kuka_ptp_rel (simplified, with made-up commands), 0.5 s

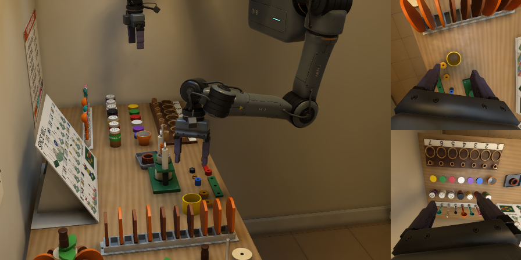R joints -13 120 -13 110 -54 18 117, 361 -534 344, 0 0 -100, 0 100 0, 94. L joints 3 -5 -1 106 -46 -108 -82, 441 193 167, 11 15 -98, 80 -61 0, 72. Torso joints 678. Base. Camera 1014 1463 868, -38 -83 -40, -91 41 1

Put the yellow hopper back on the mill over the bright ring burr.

L: PTP_REL {A1 0.83, A2 0.39, A3 5.13, A4 -10.82, A5 7.26, A6 8.25, A7 7.78}
